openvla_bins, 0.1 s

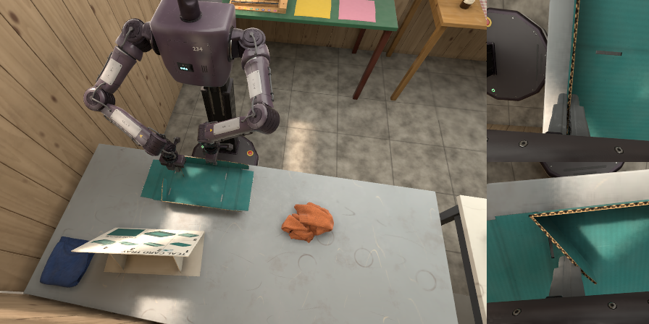R -329 37 1340, 3 48 88, 99 13 -10, 0. L -143 0 1354, 3 50 86, -15 85 -50, 2. Base. Camera 1231, -3 -47 -88

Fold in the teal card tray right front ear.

134 126 130 128 128 128 1 128 128 128 128 128 128 6 128 128 128
